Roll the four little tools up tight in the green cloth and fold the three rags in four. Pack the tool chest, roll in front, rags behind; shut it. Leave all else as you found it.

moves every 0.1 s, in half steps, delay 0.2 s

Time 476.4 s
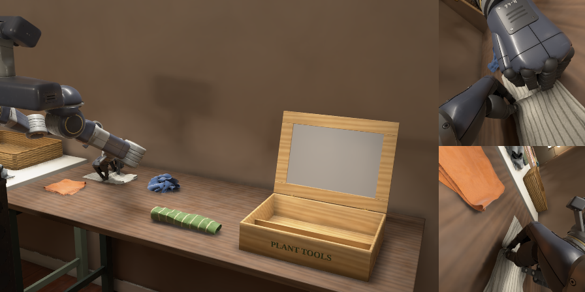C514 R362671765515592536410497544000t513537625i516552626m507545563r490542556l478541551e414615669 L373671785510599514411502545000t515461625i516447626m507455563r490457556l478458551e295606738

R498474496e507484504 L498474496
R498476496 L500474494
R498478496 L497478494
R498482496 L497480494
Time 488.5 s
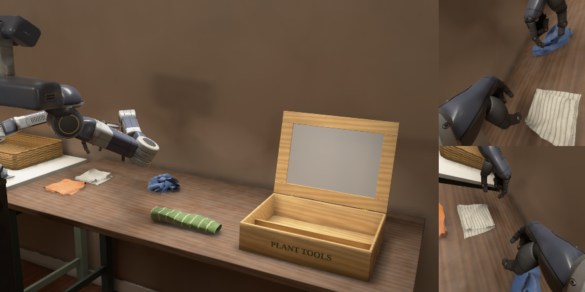C514 R390641751495600503481496598024t515520624i515574625m506543574r490540566l478540559e429609654 L347643783512599509409514461024t514481624i515426625m507456574r490460566l478461559e250612732

R547494497504524496500 L508488494496478504500
R541496497504522496500e505496491 L508490494497482503500
R531496499503518497500 L505494494497486500500
R521496498501512499500l501499501 L503494497497490500500
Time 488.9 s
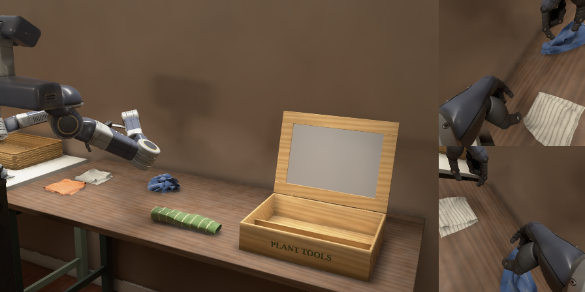C514 R401640751499600507502493600024t515520624i515574625m506543574r490540566l478540559e430610650 L349641783508599507417510445024t514481624i515426625m507456574r490460566l478461559e253609735

R508498497
hold
hold
hold
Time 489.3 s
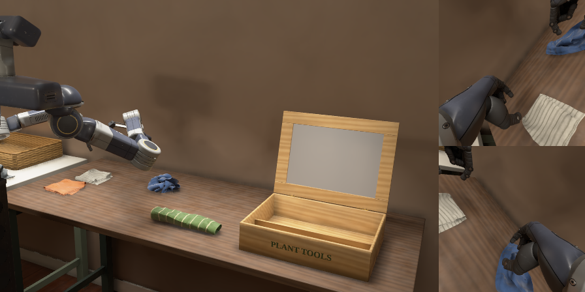C514 R407640751501600508512492599024t515520624i515574625m506543574r490540566l479539559e431610649 L350640782507600505422509438024t514481624i515426625m507456574r490460566l478461559e254609736

hold
R497500500 L499500499
L497500500
hold
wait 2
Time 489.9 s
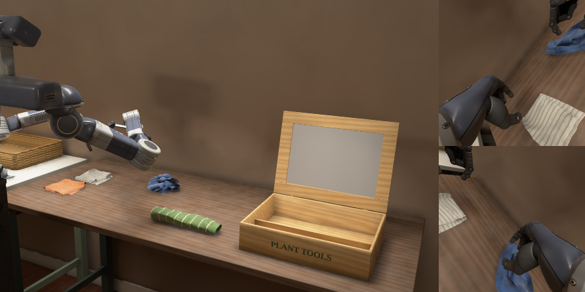C514 R406640751501600508511492599024t515520624i515574625m506543574r490540566l479539560e430610649 L349640782507600505422509439024t514481624i515426625m507456574r490460566l478461559e254609735

B500497500
B500487500
B501473500
B502460500
B502450500
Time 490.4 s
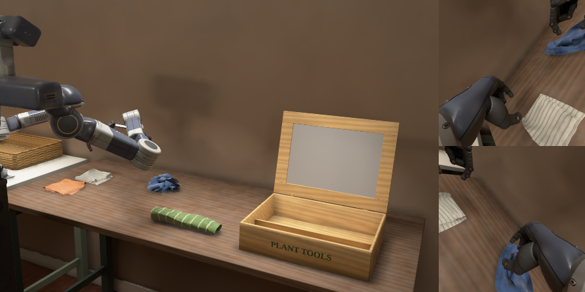C514 R407640751501600508511492599024t515520624i515574625m506543574r490540566l479539560e432610648 L350640782507600505422509439024t514481624i515426625m507456574r490460566l478461559e256609734

B502443501
B502439501
B502440500
B501445500
